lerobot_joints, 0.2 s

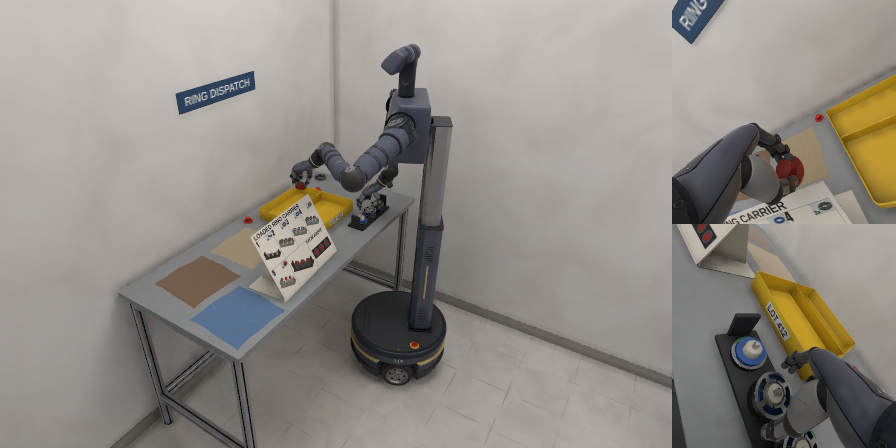R joints 6 47 -94 123 -35 -75 94, 192 -130 61, 0 0 -100, 99 13 0, 83, tips 15 -2 125, 23 96 126, 6 96 125, -10 41 65, -22 39 59. L joints 64 60 -79 130 33 -65 63, 489 170 327, 14 -4 -99, -96 25 -14, 20, tips 16 -28 124, 24 -61 126, 6 -65 125, -10 -43 56, -22 -42 51. Torso joints 932. Base. Camera 135 2033 1246, 9 -85 -51, -99 -10 0
{"right_j1.pos": 6.4, "right_j2.pos": 47.1, "right_j3.pos": -93.6, "right_j4.pos": 122.5, "right_j5.pos": -34.7, "right_j6.pos": -74.8, "right_j7.pos": 94.0, "right_grip.pos": 87, "right_thumb_x.pos": 14.9, "right_thumb_y.pos": -2.5, "right_thumb_z.pos": 124.7, "right_index_x.pos": 23.4, "right_index_y.pos": 96.0, "right_index_z.pos": 125.8, "right_middle_x.pos": 6.1, "right_middle_y.pos": 95.7, "right_middle_z.pos": 125.2, "right_ring_x.pos": -9.9, "right_ring_y.pos": 41.0, "right_ring_z.pos": 65.2, "right_little_x.pos": -21.6, "right_little_y.pos": 39.3, "right_little_z.pos": 59.3, "left_j1.pos": 64.3, "left_j2.pos": 59.7, "left_j3.pos": -79.3, "left_j4.pos": 129.7, "left_j5.pos": 33.4, "left_j6.pos": -64.8, "left_j7.pos": 63.5, "left_grip.pos": 21, "left_thumb_x.pos": 15.7, "left_thumb_y.pos": -28.0, "left_thumb_z.pos": 124.4, "left_index_x.pos": 24.1, "left_index_y.pos": -61.3, "left_index_z.pos": 125.8, "left_middle_x.pos": 6.3, "left_middle_y.pos": -64.5, "left_middle_z.pos": 125.4, "left_ring_x.pos": -10.3, "left_ring_y.pos": -43.2, "left_ring_z.pos": 56.0, "left_little_x.pos": -22.1, "left_little_y.pos": -41.6, "left_little_z.pos": 50.7, "t1.pos": 931.7, "forward.pos": 0.0, "left.pos": 0.0, "turn_left.pos": 0.0}

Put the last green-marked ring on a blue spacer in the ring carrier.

{"right_j1.pos": 6.8, "right_j2.pos": 50.5, "right_j3.pos": -92.2, "right_j4.pos": 128.9, "right_j5.pos": -33.0, "right_j6.pos": -76.9, "right_j7.pos": 91.8, "right_grip.pos": 87, "right_thumb_x.pos": 15.0, "right_thumb_y.pos": -2.6, "right_thumb_z.pos": 124.8, "right_index_x.pos": 23.3, "right_index_y.pos": 96.1, "right_index_z.pos": 125.8, "right_middle_x.pos": 6.1, "right_middle_y.pos": 96.3, "right_middle_z.pos": 125.2, "right_ring_x.pos": -9.9, "right_ring_y.pos": 40.1, "right_ring_z.pos": 65.9, "right_little_x.pos": -21.3, "right_little_y.pos": 39.3, "right_little_z.pos": 59.1, "left_j1.pos": 64.3, "left_j2.pos": 59.7, "left_j3.pos": -79.3, "left_j4.pos": 129.7, "left_j5.pos": 33.4, "left_j6.pos": -64.8, "left_j7.pos": 63.5, "left_grip.pos": 5, "left_thumb_x.pos": 16.2, "left_thumb_y.pos": -39.9, "left_thumb_z.pos": 121.4, "left_index_x.pos": 22.8, "left_index_y.pos": -55.8, "left_index_z.pos": 124.1, "left_middle_x.pos": 5.9, "left_middle_y.pos": -58.1, "left_middle_z.pos": 123.3, "left_ring_x.pos": -10.7, "left_ring_y.pos": -42.7, "left_ring_z.pos": 55.7, "left_little_x.pos": -21.7, "left_little_y.pos": -41.6, "left_little_z.pos": 50.6, "t1.pos": 931.7, "forward.pos": 0.0, "left.pos": 0.0, "turn_left.pos": 0.0}
